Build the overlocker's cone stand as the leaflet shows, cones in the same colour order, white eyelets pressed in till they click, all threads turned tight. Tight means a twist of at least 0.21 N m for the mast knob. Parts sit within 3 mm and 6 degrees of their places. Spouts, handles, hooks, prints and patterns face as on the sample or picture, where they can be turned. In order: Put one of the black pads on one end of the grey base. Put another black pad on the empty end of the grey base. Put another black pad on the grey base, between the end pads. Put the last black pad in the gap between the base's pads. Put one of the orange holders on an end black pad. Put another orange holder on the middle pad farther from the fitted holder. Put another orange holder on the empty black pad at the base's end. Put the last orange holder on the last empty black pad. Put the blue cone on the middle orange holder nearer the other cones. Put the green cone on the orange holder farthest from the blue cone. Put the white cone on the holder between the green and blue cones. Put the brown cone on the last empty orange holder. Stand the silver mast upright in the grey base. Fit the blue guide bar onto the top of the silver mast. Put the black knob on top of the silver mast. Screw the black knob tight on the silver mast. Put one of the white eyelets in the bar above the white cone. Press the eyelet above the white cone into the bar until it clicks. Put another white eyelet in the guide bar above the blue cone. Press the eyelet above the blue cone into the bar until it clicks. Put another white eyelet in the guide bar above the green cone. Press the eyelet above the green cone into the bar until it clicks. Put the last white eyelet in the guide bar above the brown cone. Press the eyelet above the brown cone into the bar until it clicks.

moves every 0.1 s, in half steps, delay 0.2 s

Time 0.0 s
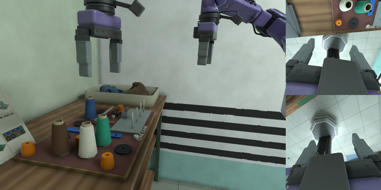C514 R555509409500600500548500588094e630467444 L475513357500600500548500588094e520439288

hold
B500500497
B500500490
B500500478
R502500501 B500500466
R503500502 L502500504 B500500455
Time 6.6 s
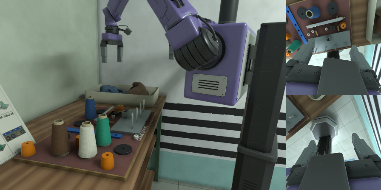C514 R546509516500600500557500582094e628466541 L462513471500600500558500582094e498439401

B500500549
R502500501 B500500540
B500500530
R503500502 L500500503 B500500520
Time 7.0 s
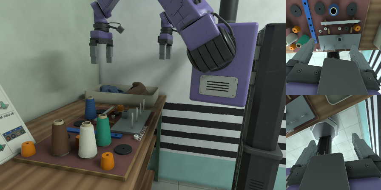C514 R531509508500600500543500590094e607466546 L455513451500600500544500590094e503439386

B500500509
R503500502 L502500504
hold
hold
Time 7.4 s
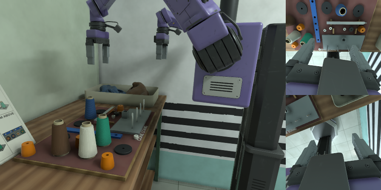C514 R527509505500600500539500592094e599466547 L453513444500600500539500592094e505439381

hold
hold
L509502484500500500482
L519508467
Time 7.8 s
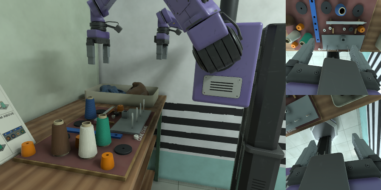C514 R527509506500600500539500592094e599467547 L454513445500600500539500592094e505439381

L534528438500498500500
L545548419
L553568405
L554578403500498500500
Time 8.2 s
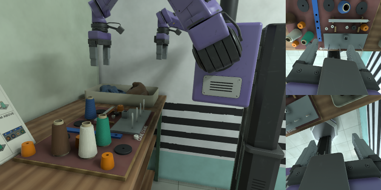C514 R527509506500600500539500592094e599467547 L457515439500600500539500592076e507437377

L554582403
L553584405498498499500e515496437
L555584406e512498442
L553586405500498497500
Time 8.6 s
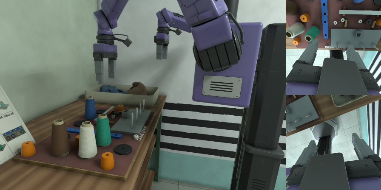C514 R527509506500600500539500592094e599467547 L465528423499600500538500592076e511433366

L552586407
L551588408500498500500
L551590411500498500500
L552590414
